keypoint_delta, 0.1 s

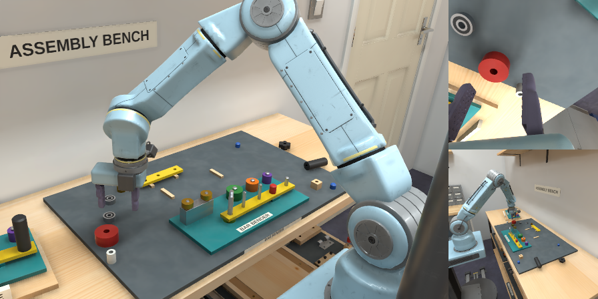R -167 523 770, 0 100 1, 100 0 -7, 60. Base. Camera 622, 2 44 90, 100 -5 0

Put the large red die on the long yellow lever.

R477518488500500497501499499 B500500500
